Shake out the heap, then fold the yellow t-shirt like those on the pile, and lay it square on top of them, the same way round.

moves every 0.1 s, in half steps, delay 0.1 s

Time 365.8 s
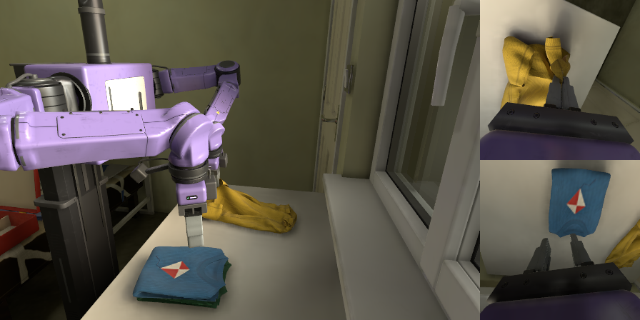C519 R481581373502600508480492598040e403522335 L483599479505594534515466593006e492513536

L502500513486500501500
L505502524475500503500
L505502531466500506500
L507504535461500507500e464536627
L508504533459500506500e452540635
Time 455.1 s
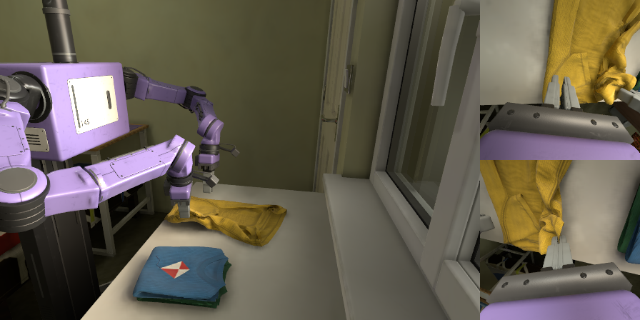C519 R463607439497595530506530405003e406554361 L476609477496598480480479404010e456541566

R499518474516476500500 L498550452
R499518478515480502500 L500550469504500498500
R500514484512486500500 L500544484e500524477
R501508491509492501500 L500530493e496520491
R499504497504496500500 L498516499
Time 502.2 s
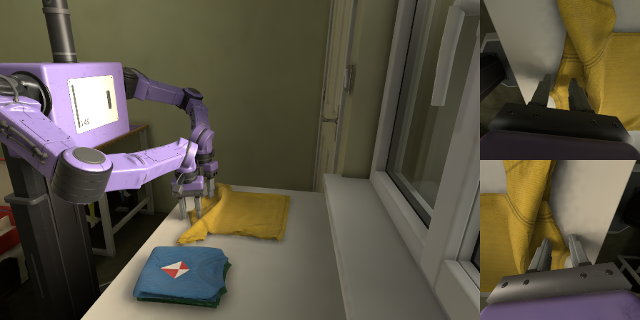C519 R465620458505600504400505496036e427552381 L472619494503600494590494457037e450542575

hold
hold
R500500500500500500464 L500500500500500500464
hold
hold
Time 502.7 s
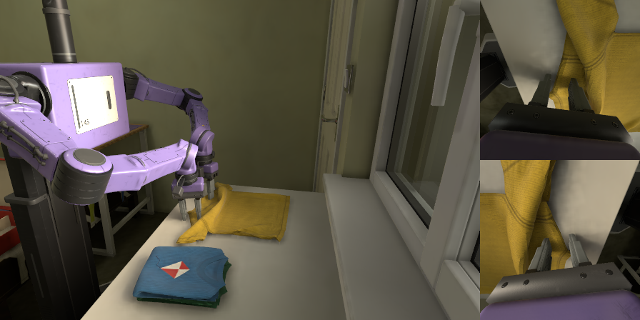C519 R465620458505600504400506496010e427552381 L472619494503600494590494457007e450542575

hold
hold
hold
R500502500
L500502500
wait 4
R495494501 L495494501
R487488502 L487488502501500498500
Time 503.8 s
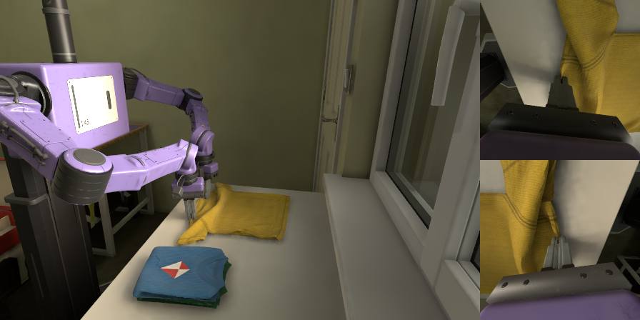C519 R465620459506600504400506496003e427552381 L472620494503600494590494457002e450542575

R476488505501500498500 L476486505
R465490507 L466488506499500497500
R458494508499500497500e492502490 L458492508e483502520
R454496510499500497500e492504490 L454496510
R450498510499500497500e491506492 L452498511498500499500
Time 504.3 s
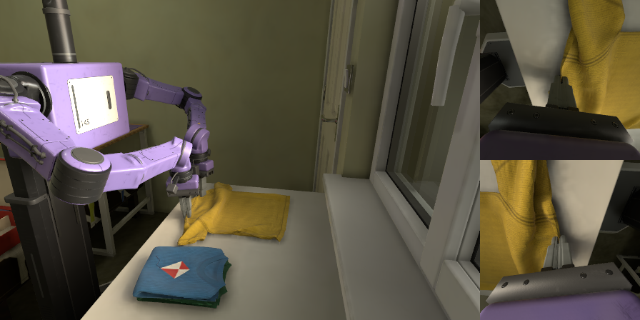C519 R459618460507600504400507496002e426551379 L467618495505600493590493457002e447542578

R449500511e492506490 L449500511498500496500
R447498510502498497500e491506492 L446500512
R447498510e492506493 L446500512
R451500508 L452500511498502499500
R459500506501500498500 L460500509
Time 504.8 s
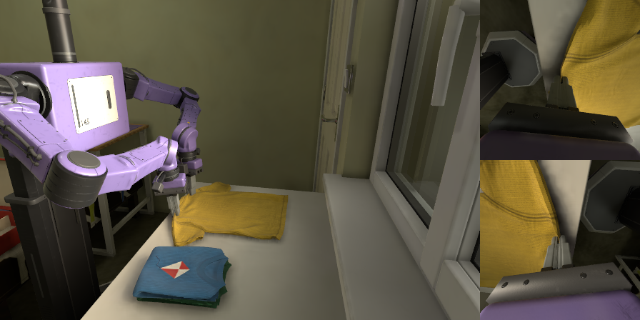C519 R449618462509599505401509495002e424552378 L457617497507599492590490457002e444542582

R475500503
L486498503500500500500
hold
hold
L500500500
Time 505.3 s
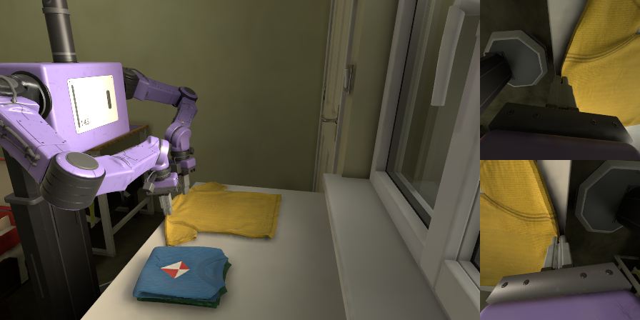C519 R445618462510599505401510496002e424552377 L452617498507599492590490457002e443542584

hold
R497500501
R493500503 L495502501
R489502503 L489502503
R484502504 L484502504
R482502503 L482502503
R486502503 L486502503
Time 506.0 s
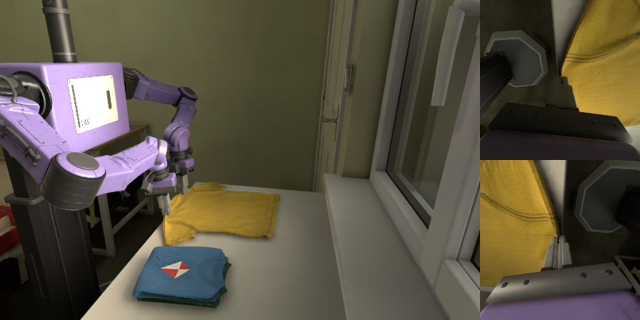C519 R443618463510599505401510495002e424552378 L451618498507599492590490457002e442542584

hold
hold
hold
hold
R500500500498500499516 L500500500500500500516
hold
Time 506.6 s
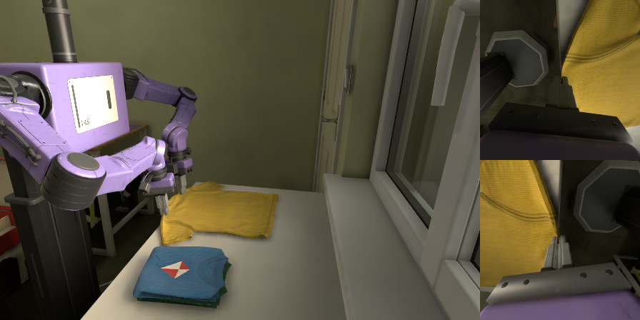C519 R442619463510599505401510496002e424553378 L450618499507599492590490457018e442542584

hold
R501500498500500500500
hold
hold
R498488499502496501500e498500496 L498488499500504500500
R496468500502488501500e500490493 L496468502499512502500
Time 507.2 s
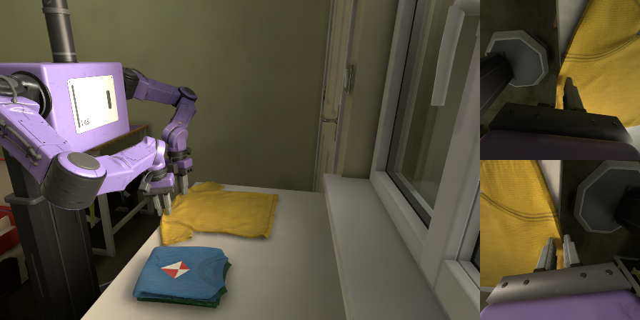C519 R442619463510599505401510495018e424552378 L450618499507599492590490457018e442542584

R492450498501478503500e503480488 L495450504499522502500
R492440493501466503500e503472483 L497440510501534503500
R494444487501458503500 L499444513501542503500
R495456481501452503500 L507454520499548502500
R499468474500450500500 L511466525500550500500
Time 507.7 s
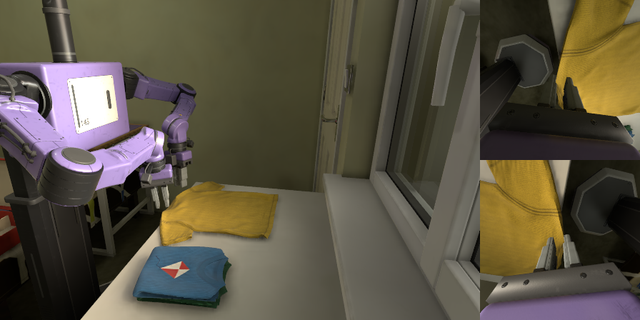C519 R441610462508599507402509480018e424549375 L449609500504599491582491443018e441538587

R502478469500450500500e482488468 L515474530500550500500
R505482464499450497500e477492465 L519480535501550498500
R506486459498450499500e474494466 L521482538501550498500
R506488455498450499500 L525486540499552497500
R507488453498448499500 L526488541499552497500
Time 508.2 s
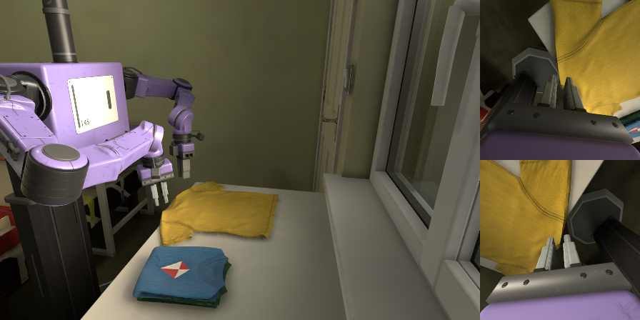C519 R442605455505599509417509445018e420545367 L452603507501599490555491417018e434532593

R507490460499458497500 L522492537499542497500
R505494473501472498500 L514494523500526500500
R503498488
hold
L502500501500502500500
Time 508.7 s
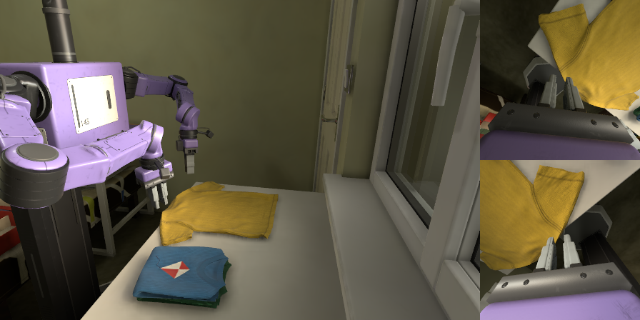C519 R443603449504599510431510428018e416544363 L456602512499599489535490407018e431530596

hold
hold
hold
R502496485498484499518 L507498511501516498518
R505492468498470499500e479496480 L514498523501532498500
R506488455499458497500e467492469 L521498531501544498500
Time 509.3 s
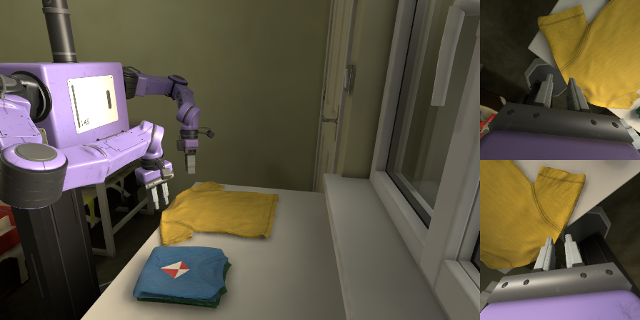C519 R443603448503599510434510425036e416544363 L456602513499599489531490405037e431530596

R505486452501454498500e462492466 L524498533501548498500
R505484449502454497500e459488464 L525500532504550498500
R506482448504456498500e457490467 L526502530505550496500
R507484446504458498500 L527504528505550496500
R507482446504460498500 L527506528505550496500
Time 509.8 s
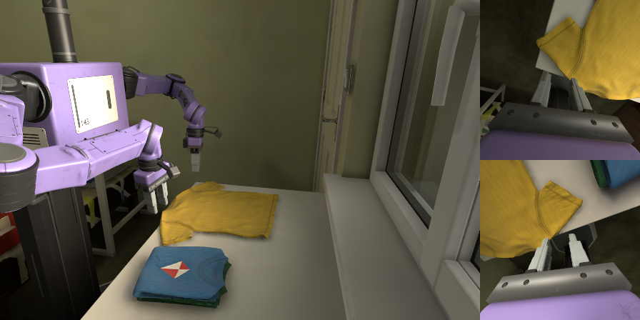C519 R444600438502599512460512409036e409542356 L461602519498600492498492400036e428528598

R506482443504458498500 L530508527505550496500
R506482443504458498500 L530512527505550496500
R505482440504458498500 L531514526505550496500
R506482439504458498500 L532516524507550497500
R506482436505458496500 L533518522508550495500e508510495
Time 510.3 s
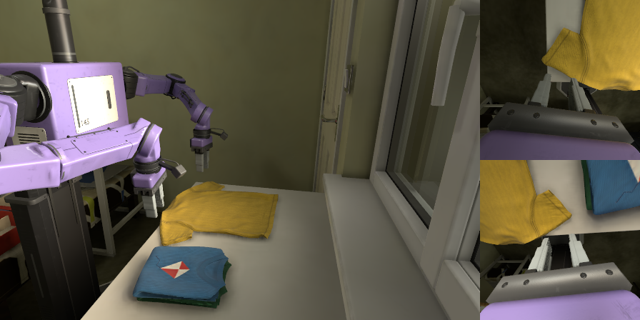C519 R445597427500599515488515402036e400538350 L467604524498600496464495407036e428528598

R506482436503460495500 L533518519505548496500e509510493
R506484443502466497500 L529518517505542496500e505512496
R503486455501472498500 L522516513504534498500
R503492472 L514510508
hold
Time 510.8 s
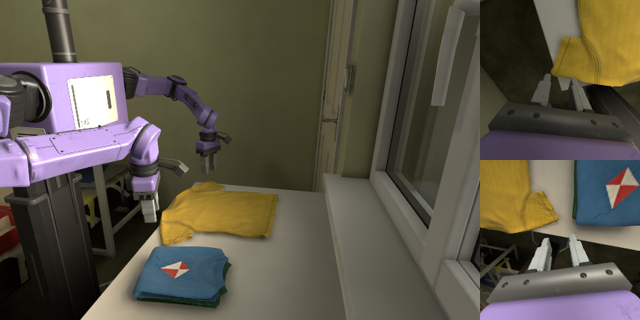C519 R447593415498599517513517402036e390534345 L473608528499600500438499422036e430530596

R500498496500496500500
L502500501
hold
R500500500
L500502500500502500500
L504514498497504501500
L508528495497506501500
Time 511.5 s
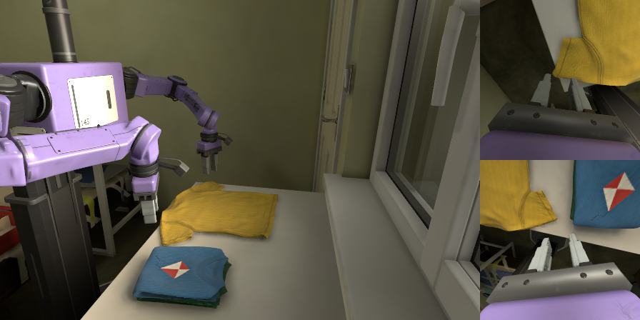C519 R447593415498599517515517403036e390534345 L474608528500600500436500423036e430530596

L511542493496508502500
L510548494496508502500
L509550493496506502500
L506546494
L502534497499502502500
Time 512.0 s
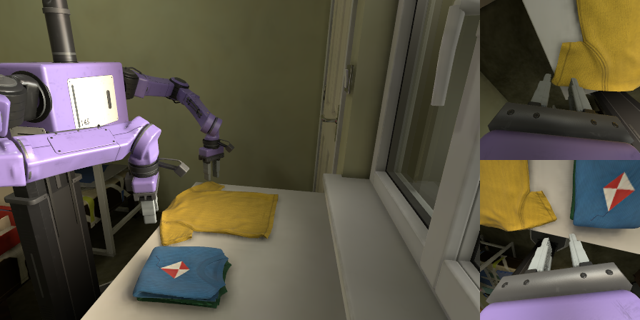C519 R447593415497599517515517403036e390534345 L476616527498600498433497426036e433533594

hold
hold
hold
hold
L498500499500500500464
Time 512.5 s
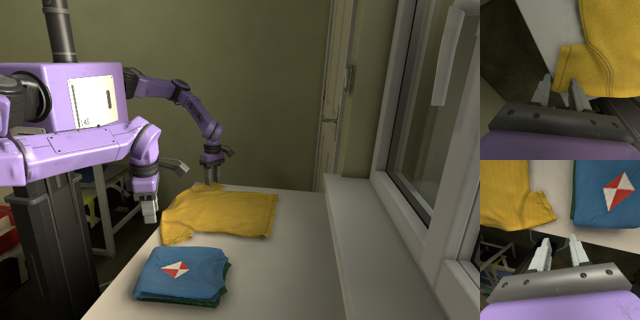C519 R447593415498599517515517403036e390534345 L476620527497600497432496427036e434534593

L498500496
hold
L496500495
hold
hold
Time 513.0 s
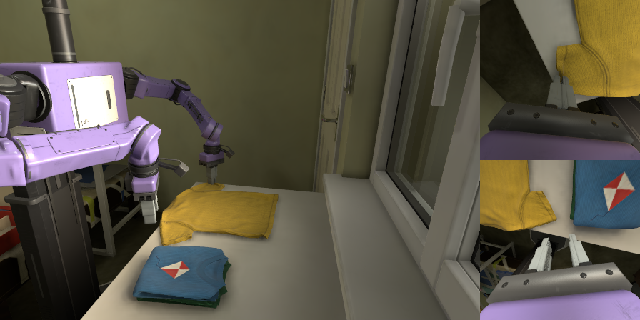C519 R447593415498599517515517403036e390534345 L475620526497600497432496427004e434534593

hold
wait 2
L498486496500496500500
L497470493499492497500
L495448485499484497500
L492432479499478497500
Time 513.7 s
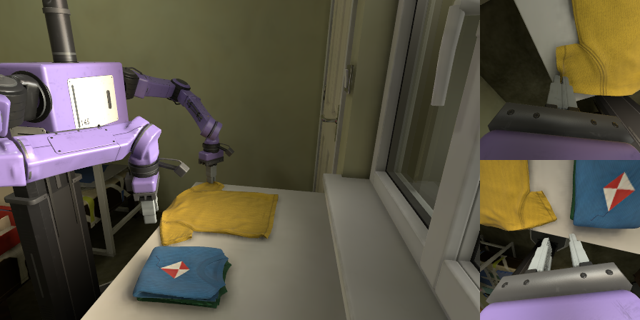C519 R447593415497599517515517403036e390534345 L475616525498600497435496424004e433533594

L489422468501474498500
L483422457503470499500e515490490
L481428447505470499500e529498478
L479438438507468500500
L478448431508468498500
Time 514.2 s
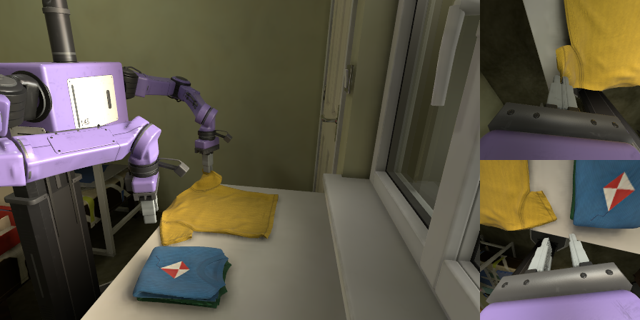C519 R447593415497599517515517403036e390534345 L472601517500600499451499413004e437531592

L477458426508466498500
L476466420509464496500
L473476416511464497500
L474484415509462496500e570500414
L475496413509462496500e567500412
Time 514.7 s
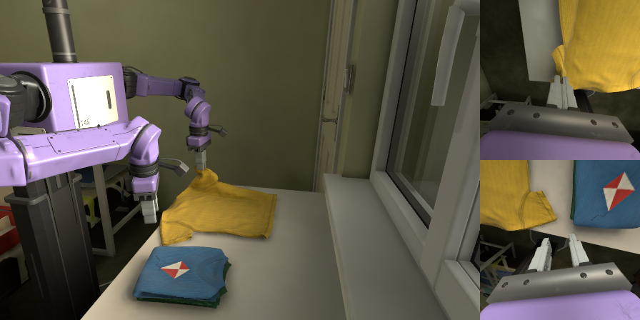C519 R447593415498599517515517403036e390534345 L467595503501600505471505405004e447530583

L475508413510460494500e563504402
L477520414510460494500e558504399
L478530419510458492500e549508399
L480538425510458492500e540510403
L483550431508460491500e529520408
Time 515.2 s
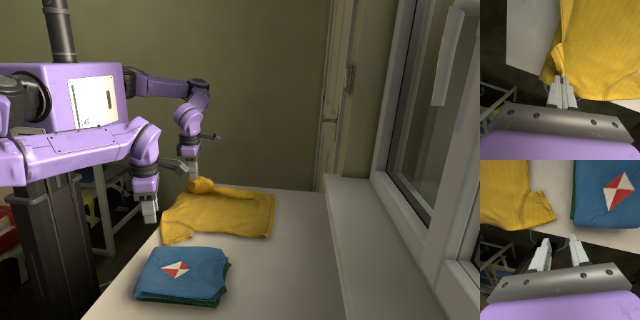C519 R447593415497599517515517403036e390534345 L463599484503599513501513401004e461531560

L483558439507462492500
L488558451506468494500
L492550463504474493500
L494534478
hold
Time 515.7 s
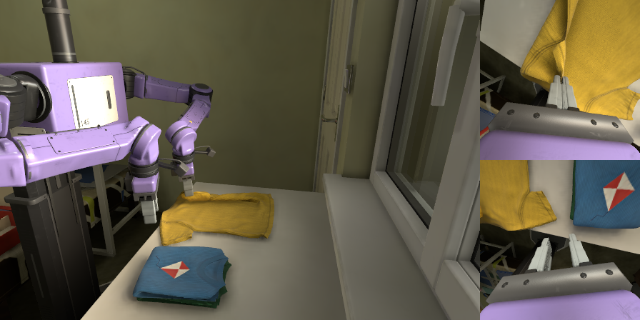C519 R447593414497599517515517403036e390534345 L460609475504598519522517404004e464535546

hold
hold
hold
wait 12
L501508494508494498500
L503518488517490494500
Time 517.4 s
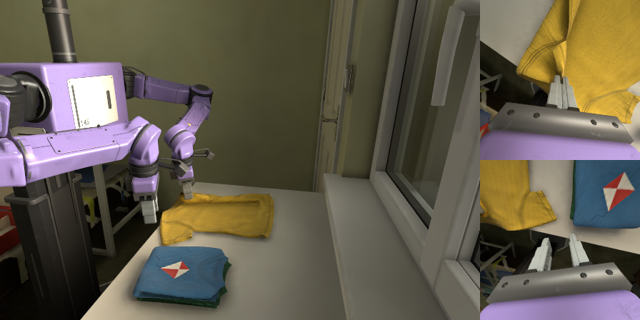C519 R447593415497599517515517403036e390534345 L460610474504598518523517404004e464536545

L505524484524488491500
L506526482527488490500e503502418
L508528484529488490500e499502416
L508528486529490490500e495506415
L505520491524492491500e494504436
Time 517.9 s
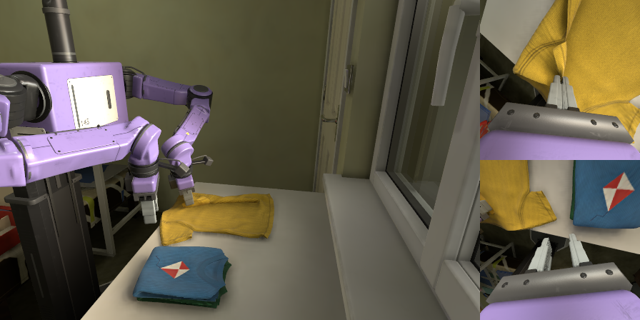C519 R447593414498599517515517403036e390534345 L461615471507593535532531411003e465536529

L503510495
hold
hold
hold
hold
